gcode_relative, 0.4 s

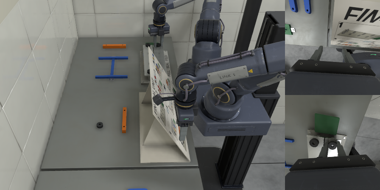R 271 -431 932, 0 0 -100, -97 -24 0, 27. L 252 326 1043, 0 0 -100, 0 -100 0, 65. Base. Camera 405 976 1759, -2 -76 -65, -100 3 0

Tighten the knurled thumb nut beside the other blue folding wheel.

T1 G91 G1 X0.7 Y0.4 Z-0.2 A0.1 B0.0 C-12.5 S0.0
